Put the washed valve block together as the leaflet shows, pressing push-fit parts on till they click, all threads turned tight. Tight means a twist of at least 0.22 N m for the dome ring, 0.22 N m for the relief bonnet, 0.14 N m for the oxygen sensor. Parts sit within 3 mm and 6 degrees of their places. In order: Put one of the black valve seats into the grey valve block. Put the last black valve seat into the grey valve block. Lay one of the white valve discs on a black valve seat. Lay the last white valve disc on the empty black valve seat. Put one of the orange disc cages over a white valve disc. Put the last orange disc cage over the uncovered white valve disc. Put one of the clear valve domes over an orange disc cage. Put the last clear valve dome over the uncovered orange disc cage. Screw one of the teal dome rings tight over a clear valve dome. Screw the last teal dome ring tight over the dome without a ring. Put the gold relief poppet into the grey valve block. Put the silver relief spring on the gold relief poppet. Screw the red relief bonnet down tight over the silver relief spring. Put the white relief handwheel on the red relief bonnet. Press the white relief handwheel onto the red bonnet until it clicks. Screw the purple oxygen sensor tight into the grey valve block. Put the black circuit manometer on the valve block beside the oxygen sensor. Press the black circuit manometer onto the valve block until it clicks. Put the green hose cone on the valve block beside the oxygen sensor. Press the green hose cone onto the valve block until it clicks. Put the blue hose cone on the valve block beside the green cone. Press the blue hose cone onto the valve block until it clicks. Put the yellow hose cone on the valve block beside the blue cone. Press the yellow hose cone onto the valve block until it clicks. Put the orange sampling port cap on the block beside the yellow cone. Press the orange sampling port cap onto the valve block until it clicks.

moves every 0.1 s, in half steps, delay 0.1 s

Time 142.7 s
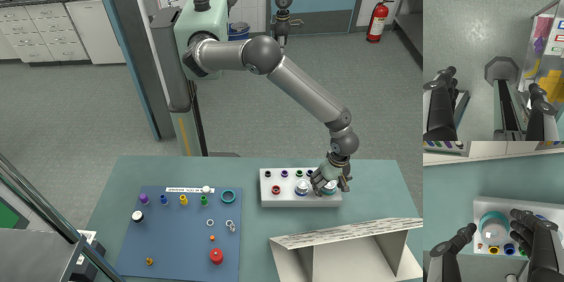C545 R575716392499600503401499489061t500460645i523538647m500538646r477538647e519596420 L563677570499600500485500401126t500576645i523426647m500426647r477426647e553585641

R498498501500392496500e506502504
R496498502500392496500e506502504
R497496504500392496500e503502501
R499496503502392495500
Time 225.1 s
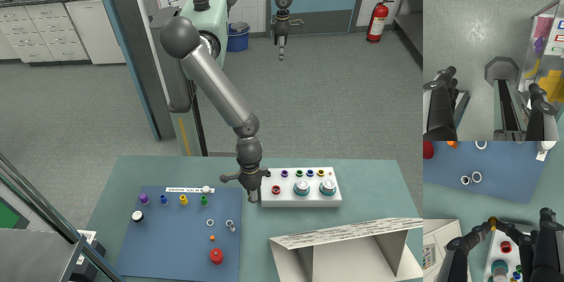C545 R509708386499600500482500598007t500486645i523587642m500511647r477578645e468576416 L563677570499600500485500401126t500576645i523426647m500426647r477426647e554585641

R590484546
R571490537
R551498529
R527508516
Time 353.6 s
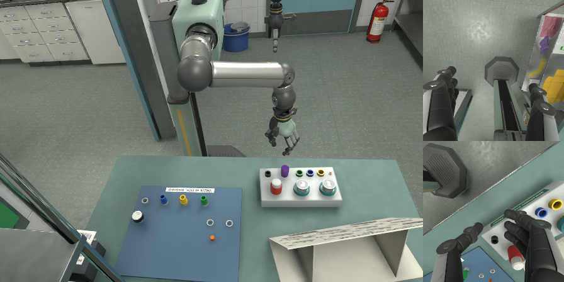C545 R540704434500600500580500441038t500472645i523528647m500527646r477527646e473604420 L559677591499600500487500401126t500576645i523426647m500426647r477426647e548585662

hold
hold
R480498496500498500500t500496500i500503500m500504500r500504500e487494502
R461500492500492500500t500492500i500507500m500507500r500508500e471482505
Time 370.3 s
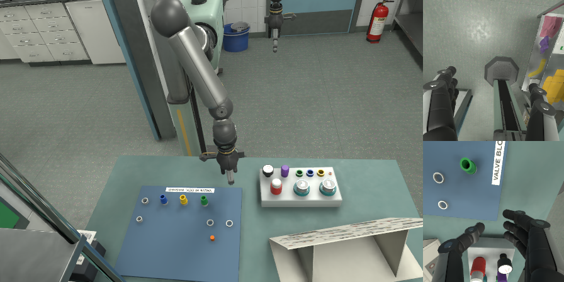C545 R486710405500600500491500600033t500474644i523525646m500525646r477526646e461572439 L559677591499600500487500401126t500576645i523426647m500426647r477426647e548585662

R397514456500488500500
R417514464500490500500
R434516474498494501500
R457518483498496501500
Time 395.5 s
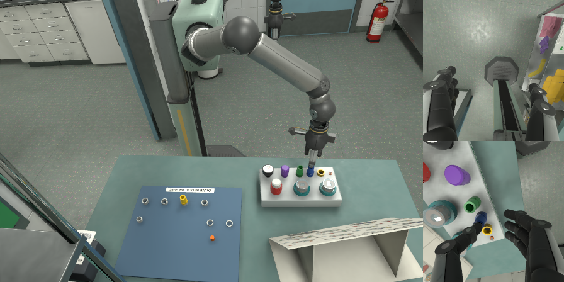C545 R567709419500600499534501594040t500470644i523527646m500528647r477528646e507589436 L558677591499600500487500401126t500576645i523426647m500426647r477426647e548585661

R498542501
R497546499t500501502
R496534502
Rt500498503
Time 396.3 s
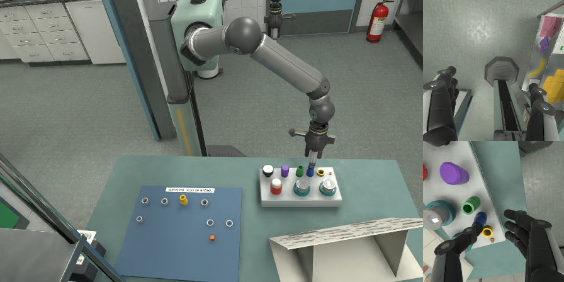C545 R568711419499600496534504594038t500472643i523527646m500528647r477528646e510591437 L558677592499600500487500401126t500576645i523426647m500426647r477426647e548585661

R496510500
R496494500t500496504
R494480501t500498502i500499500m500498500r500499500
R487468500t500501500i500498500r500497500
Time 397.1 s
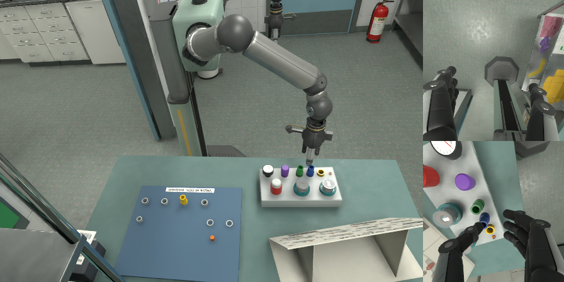C545 R562704418500600500533500594036t500472646i523526646m500526647r477526646e501586435 L559677591499600500487500401126t500576645i523426647m500426647r477426647e548585662

R383482478e405478486
R372486479e398480491
R371494480e403480502
R369504480498500501500e412480511
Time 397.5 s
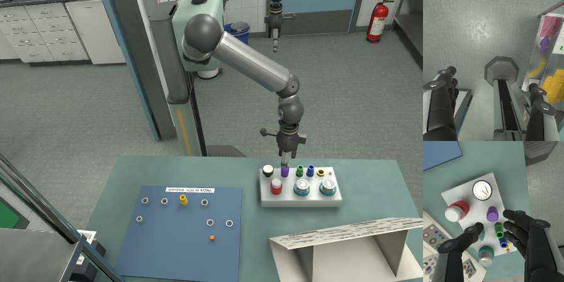C545 R538701413500600501533499594035t500473645i523526646m500526647r477525646e479581431 L559677591499600500487500401126t500576645i523426647m500426647r477426647e548585662

R371510480e424480516
R371516480e433480518
R372518479e445482519
R372518479e450484521
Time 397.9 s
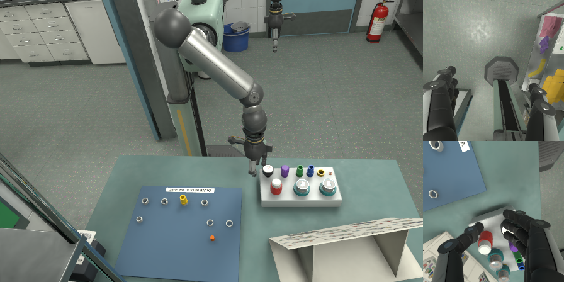C545 R513703409501600500533500594035t500473645i523526646m500526647r477525646e460577435 L559677591499600500487500401126t500576645i523426647m500426647r477426647e548585662

R371518480e457486521
R371518480500500500500e460490519
R371518480e463496515
R371520480e468502511
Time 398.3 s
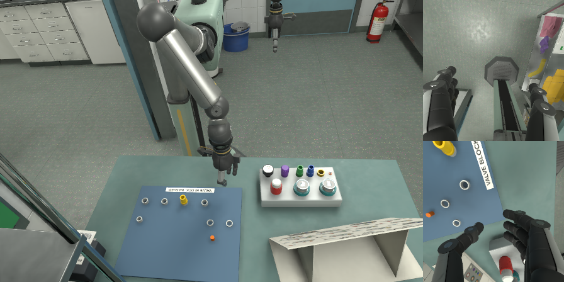C545 R482707404500600500533500594035t500473645i523526646m500526647r477525646e450574439 L559677591499600500487500401126t500576645i523426647m500426647r477426647e548585662

R372518479500502500500e470504507
R385516482
R397516485500500500500
R419516488
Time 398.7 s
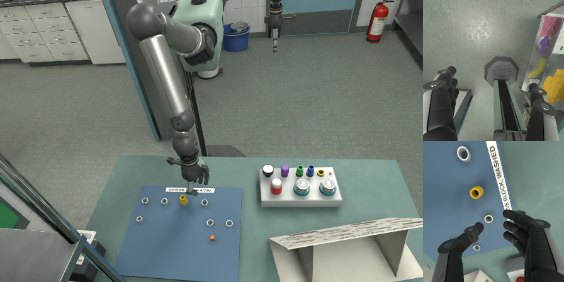C545 R455711399500600500533500594035t500473645i523526646m500526647r477525646e443574441 L559677591499600500487500401126t500576645i523426647m500426647r477426647e548585662

R440516491
R467518496
R487520500
R496512502
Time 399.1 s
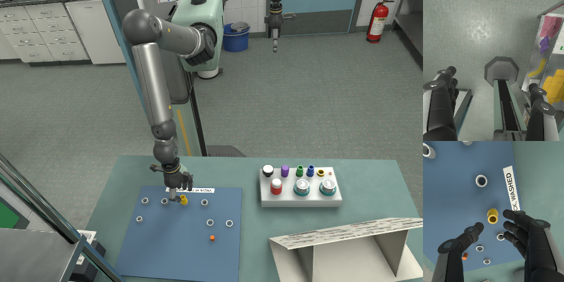C545 R442715397500600500533500594035t500473645i523526646m500526647r477525646e440578440 L559677591499600500487500401126t500576645i523426647m500426647r477426647e548585662

hold
hold
hold
hold
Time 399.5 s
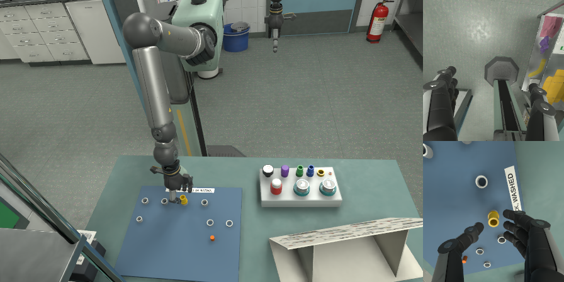C545 R441717397500600500533500594035t500473645i523526646m500526647r477525646e440579439 L559677591499600500487500401126t500576645i523426647m500426647r477426647e548585662

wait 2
R498514501
R501530502
R501534502
R498526501
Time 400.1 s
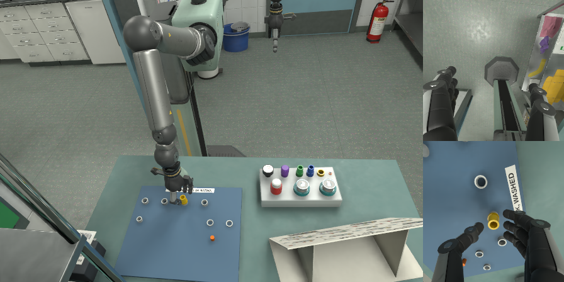C545 R441720397500600500533500594035t500473645i523526646m500526647r477525646e440581437 L559677591499600500487500401126t500576645i523426647m500426647r477426647e548585662

hold
R499502503
hold
R499498503t500503499i500499500m500498500r500499500
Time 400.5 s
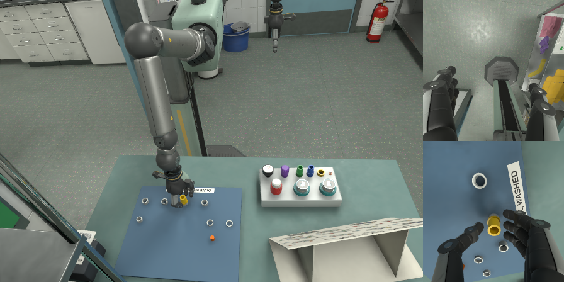C545 R441724396500600500533500594035t500473645i523526646m500526647r477525646e440584435 L559677591499600500487500401126t500576645i523426647m500426647r477426647e548585662

Rt500506499i500495500m500495500r500495500
Rt500506500i500492500m500492500r500492500
Ri500491500m500495500r500496500
Rt500504500i500496500m500495500r500496500
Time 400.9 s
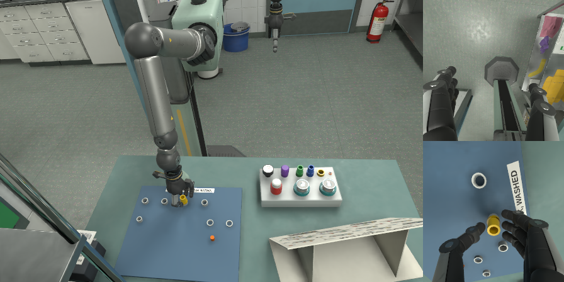C545 R442724397500600500533500594027t500477645i523522646m500522647r477521646e440584435 L559677591499600500487500401126t500576645i523426647m500426647r477426647e548585662

Rt500505500i500496500m500496500r500496500
Rt500502499i500499500m500499500r500499500
Rt500505498i500498499m500498499r500498499
Rt500507497i500497499m500496498r500497499
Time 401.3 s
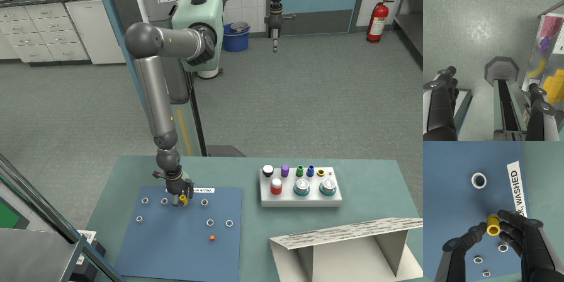C545 R442724397500600500533500594019t500481645i523516646m500518647r477517646e440584435 L559677591499600500487500401126t500576645i523426647m500426647r477426647e548585662

Rm500495498
hold
Rt500505499i500498500m500494498
Rm500493498r500499500
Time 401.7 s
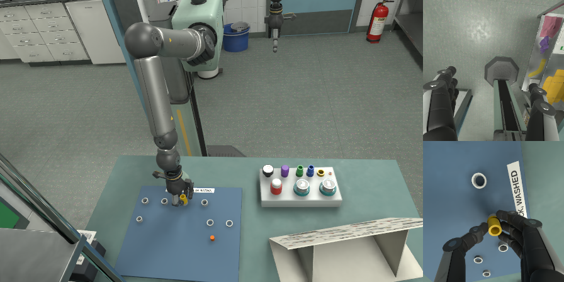C545 R442724397500600500533500594017t500483643i523514645m500518646r477515645e440584435 L559677591499600500487500401126t500576645i523426647m500426647r477426647e548585662

hold
Rr500499500
Ri500499500m500492498r500499500
R499494503
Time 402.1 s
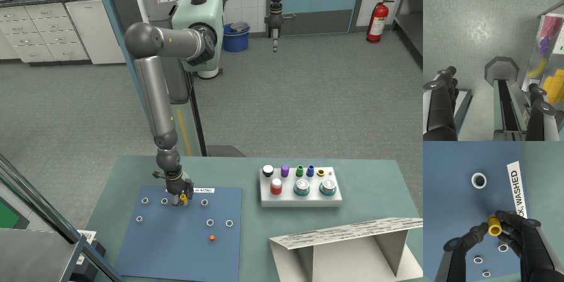C545 R442724397500600500533500594017t500484644i523512645m500518647r477514645e440584435 L559677591499600500487500401126t500576645i523426647m500426647r477426647e548585662

R497488504t500505499r500499500
R496482502
R498478501
R508472503
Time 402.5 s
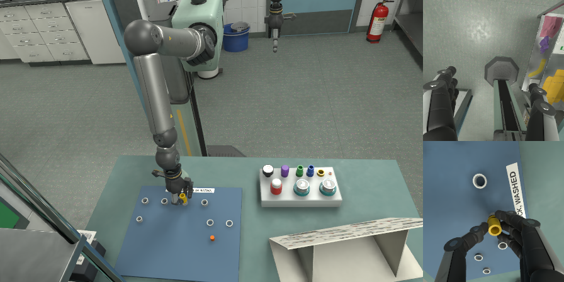C545 R441721397500600500533500594017t500484644i523512645m500518647r477513645e440583436 L559677591499600500487500401126t500576645i523426647m500426647r477426647e548585662

R520470506t500506498i500499500m500491498r500499500
R544472508
R569474509
R592472512
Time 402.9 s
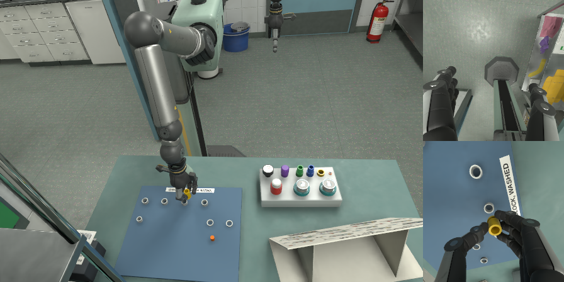C545 R449716397500600500533500594017t500484644i523511645m500518647r477512645e441578439 L559677591499600500487500401126t500576645i523426647m500426647r477426647e548585662

R608470513t500505499m500492498
R616468516t500504499
R620466516t500503499i500501500m500493497r500501500
R620466516t500502500m500493498
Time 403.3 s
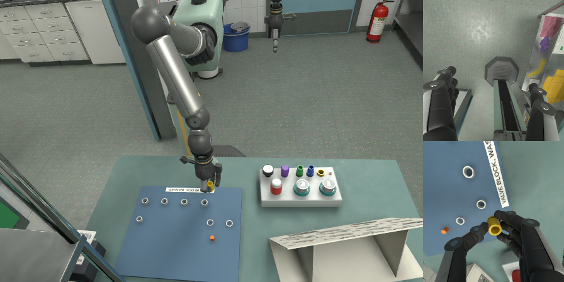C545 R473710400500600500533500594017t500484645i523511645m500518648r477512645e447575439 L559677591499600500487500401126t500576645i523426647m500426647r477426647e548585661

R619468517500500500500i500502501m500494498r500502501
R620466516t500502500
R622466515t500502499
R624466514i500501500m500495499r500501500
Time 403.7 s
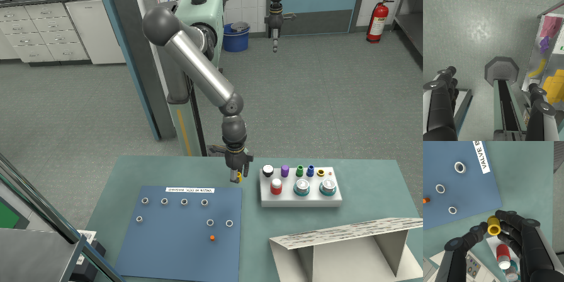C545 R500703403500600500533500594018t500482646i523512646m500518647r477513646e455576436 L559677591499600500487500401126t500576645i523426647m500426647r477426647e548585661

R622468515t500502499m500496499
R622472515500498500500r500501500e579514485
R625480516e592514489
R628494517m500495498e600522492
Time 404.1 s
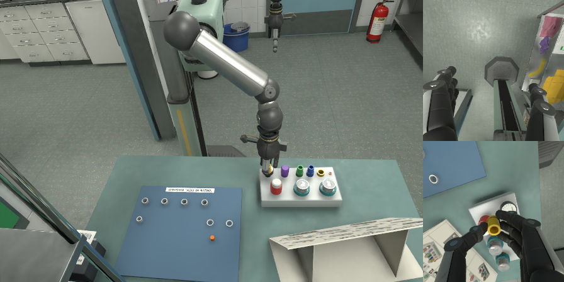C545 R527697405499600500533500594018t500482645i523513646m500518647r477514646e468579432 L559677591499600500487500401126t500576645i523426647m500426647r477426647e548585661

R625504516499500498500t500503499e606526499
R625508516e613526510
R624510519t500504499i500499500r500499500
R612512517t500505499m500494499
